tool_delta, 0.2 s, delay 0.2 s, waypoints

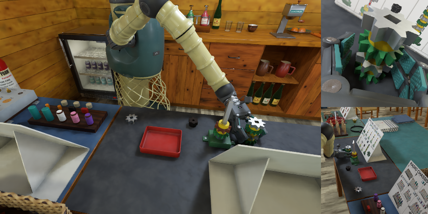R 362 469 441, 27 35 -90, -96 0 -28, 78. Camera 500, 0 60 80, 100 0 0

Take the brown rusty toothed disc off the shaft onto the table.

R488503437500500500504
